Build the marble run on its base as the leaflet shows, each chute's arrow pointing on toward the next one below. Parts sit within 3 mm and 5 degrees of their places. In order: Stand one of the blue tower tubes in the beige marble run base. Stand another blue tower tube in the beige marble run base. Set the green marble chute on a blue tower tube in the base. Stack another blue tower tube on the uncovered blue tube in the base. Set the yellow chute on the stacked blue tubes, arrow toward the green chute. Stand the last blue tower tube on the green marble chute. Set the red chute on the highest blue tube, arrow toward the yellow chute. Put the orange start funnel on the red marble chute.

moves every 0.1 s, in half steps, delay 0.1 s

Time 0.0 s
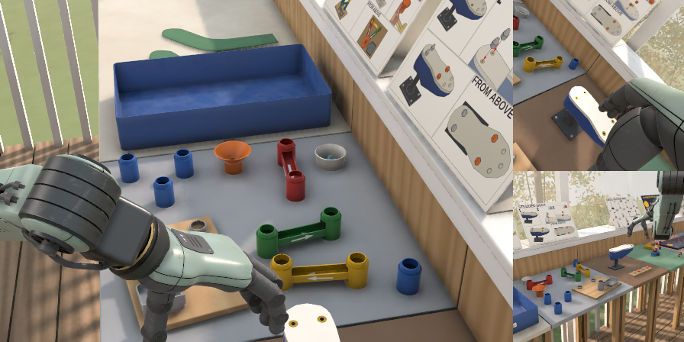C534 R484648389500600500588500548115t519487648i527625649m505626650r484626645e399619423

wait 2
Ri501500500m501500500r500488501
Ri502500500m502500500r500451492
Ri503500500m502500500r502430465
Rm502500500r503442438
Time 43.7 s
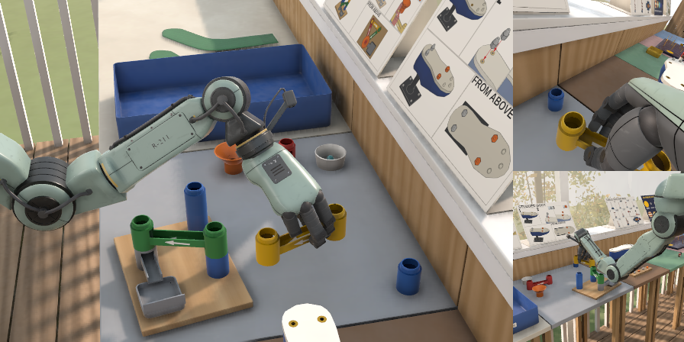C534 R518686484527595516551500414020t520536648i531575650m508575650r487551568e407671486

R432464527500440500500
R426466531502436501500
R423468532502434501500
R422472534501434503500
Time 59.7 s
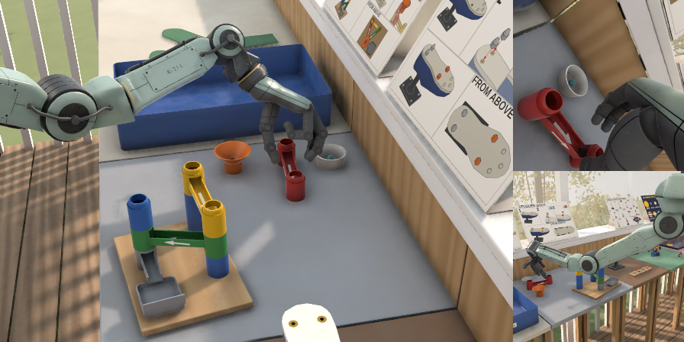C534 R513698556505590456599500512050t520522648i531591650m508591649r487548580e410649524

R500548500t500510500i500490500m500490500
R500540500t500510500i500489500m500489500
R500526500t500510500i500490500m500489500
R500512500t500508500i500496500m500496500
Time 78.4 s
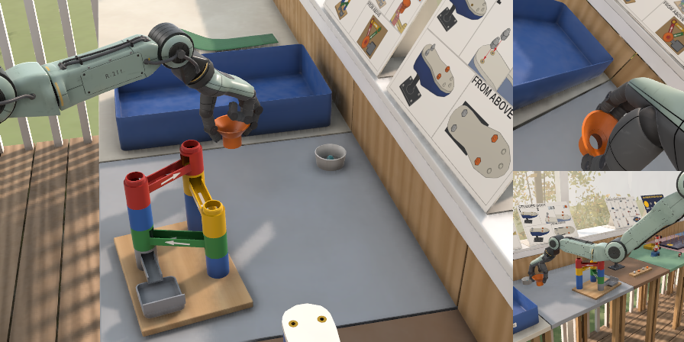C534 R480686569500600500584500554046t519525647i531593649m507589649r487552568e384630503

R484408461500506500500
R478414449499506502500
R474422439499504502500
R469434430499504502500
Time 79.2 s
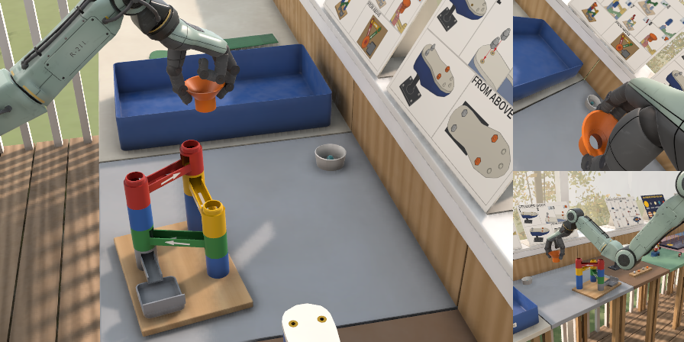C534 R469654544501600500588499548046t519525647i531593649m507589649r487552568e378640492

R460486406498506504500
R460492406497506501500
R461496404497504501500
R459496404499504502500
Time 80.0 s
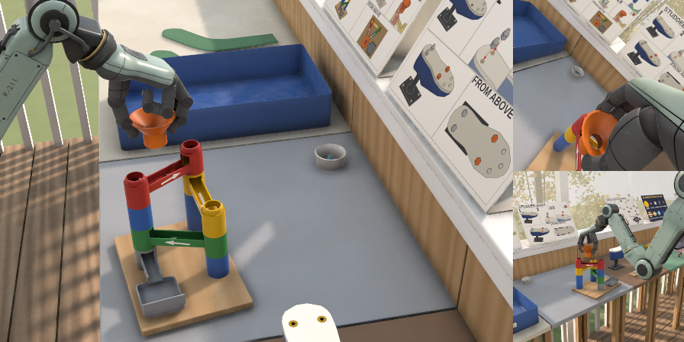C534 R451649503501600500591499542046t519525647i531593649m507589649r487552568e364651473

R475514441
R485516465
hold
hold
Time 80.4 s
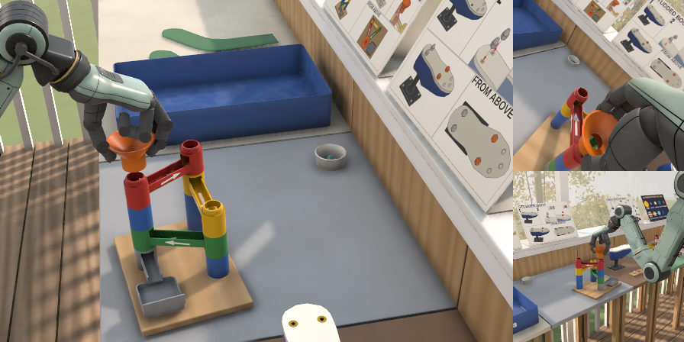C534 R445651490501600501592499539046t519525647i531593649m507589649r487552568e357654468

R502502501
R501512498
R501522498
R500522500
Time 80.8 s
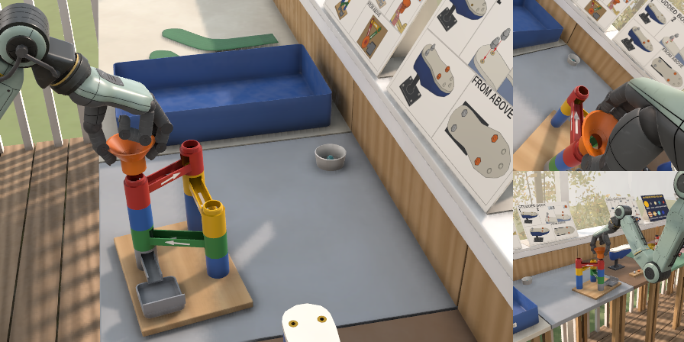C534 R445652489500600500592500539046t519525647i531593649m507589649r487552568e357654468

R500518500
R500518500
R500516500
hold
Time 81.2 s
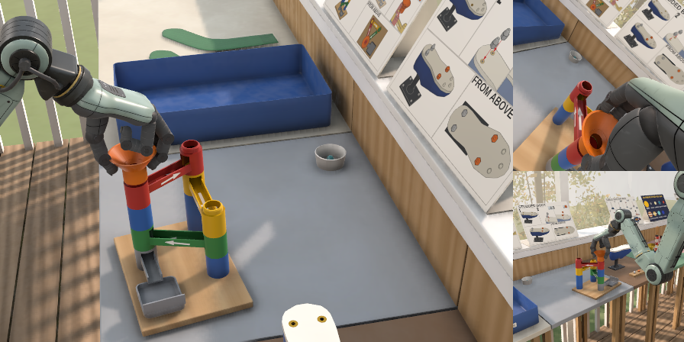C534 R445657489500600500592500539046t519525647i531593649m507589649r487552568e354655468

R500502500
Ri497482498m501488496
hold
Rt501519497i498487498m501491497
R500500500t500506499i500495499m500497499
Rt500500499i501500500m499500500
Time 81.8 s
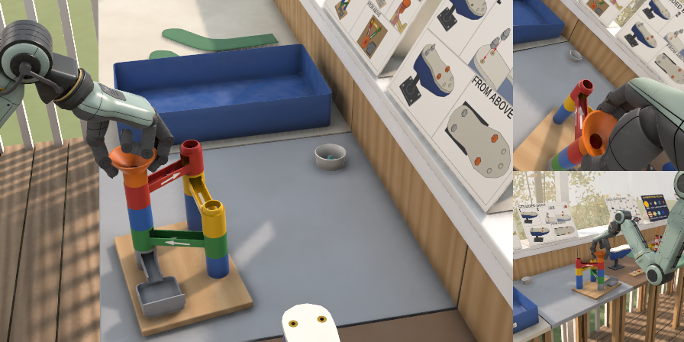C534 R445657489501600500592499539047t519525647i531593649m508589649r487552568e353655468

Rt501500500i500501500m499500500
Rt500501500m500501500
Rt500500501i500501500m500501500
Rt500499500i500502500m500503500
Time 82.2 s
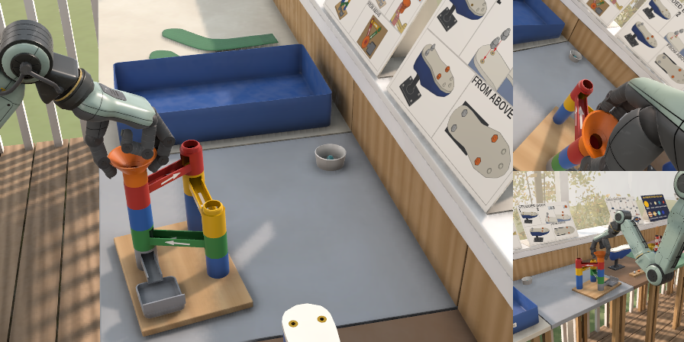C534 R445657489500600500592500539051t520522647i531595649m507590649r487552568e353655468

Rt500493501i500507501m500510500r500499503
Rt500487501i499511501m500513500r500499506
Rt500485501i499512501m501513501r500499506
Rt500487500i500510500m501511500r500499506
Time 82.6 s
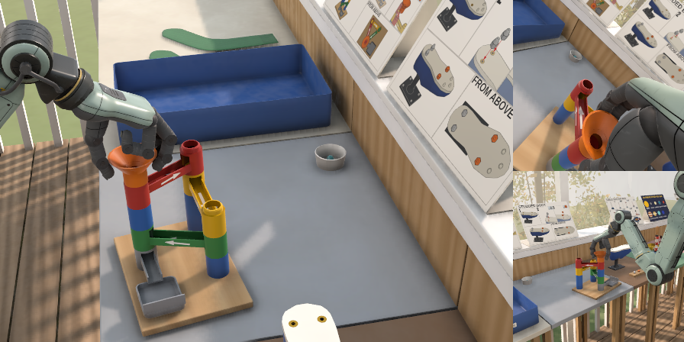C534 R445657489500600500592500539067t519515648i531602650m507599649r487551571e353655468

Rt500489500i500509500m501510500r500498505
Rt500492500m500508500r500498505
hold
Ri500499500
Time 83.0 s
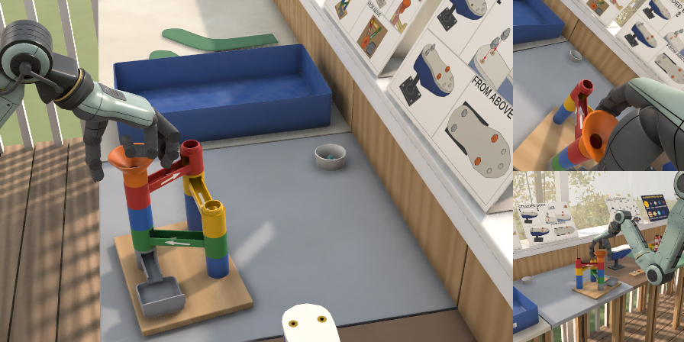C534 R445657489501600500592500539096t519499649i531615650m508613650r487549578e353655468

R500496500i500499500
R500484500
R502468501
R502452501
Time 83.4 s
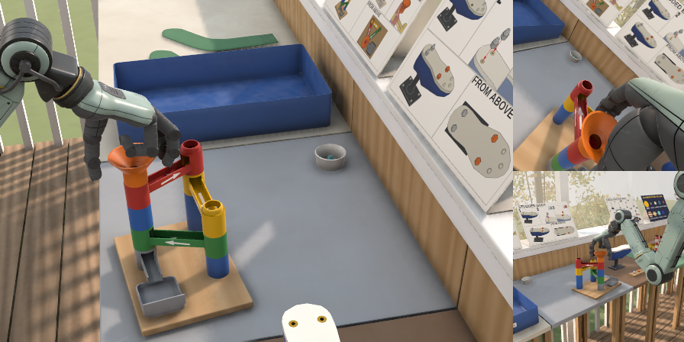C534 R445656489501600500592500539098t519498649i531614650m508615650r487548580e354655468

R499442502499500497500
R494434499500500491500
R484430497502500490500
R473436497502500490500
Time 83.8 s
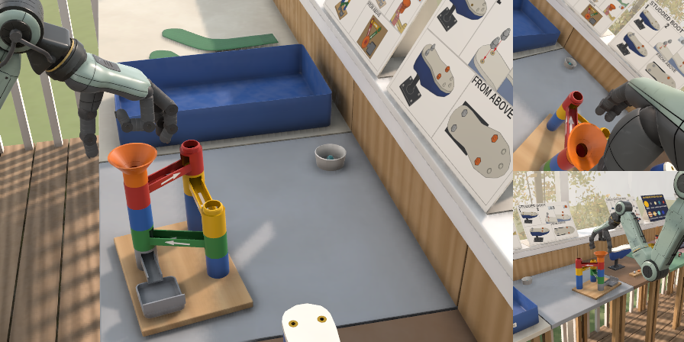C534 R445644489504600500592496539098t519498649i531614650m508615650r487548580e361652469

R467446495501500487500
R465460496502500490500
R469474495501500494500
R482488496
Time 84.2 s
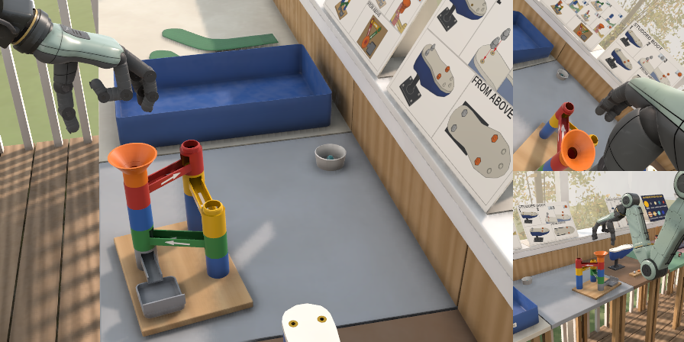C534 R439631489513599502591487539098t519498649i531614650m508615650r487548580e362652468

hold
hold
hold
hold
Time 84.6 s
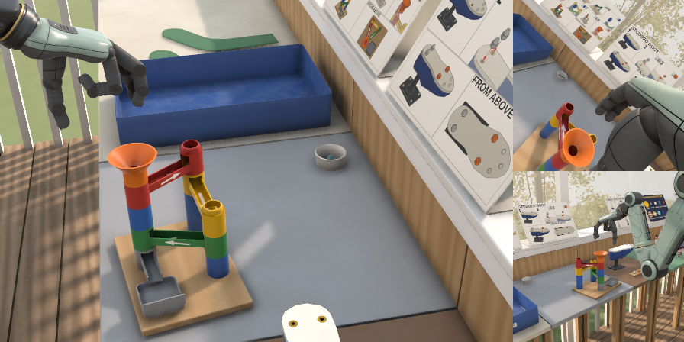C534 R436630488514599501591487539098t519498649i531614650m508615650r487548580e361652468

hold
hold
hold
hold
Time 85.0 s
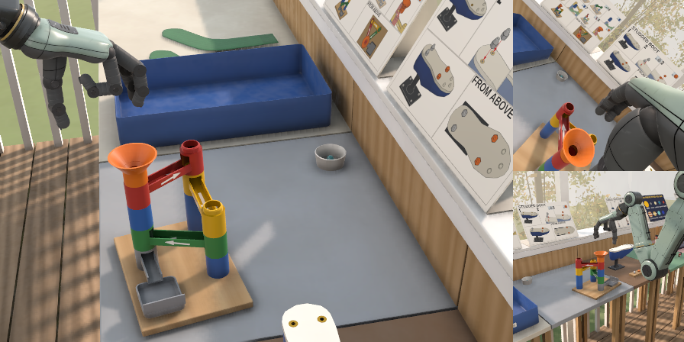C534 R436630488514599501591487539098t519498649i531614650m508615650r487548580e362652468

hold
hold
hold
hold
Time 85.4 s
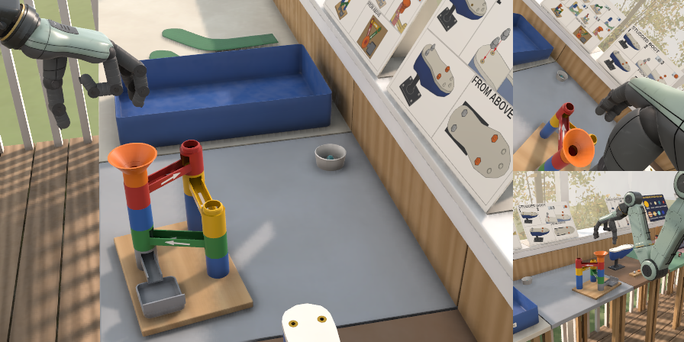C534 R437630488514599501591487539098t519498649i531614650m508615650r487548580e362652468

done
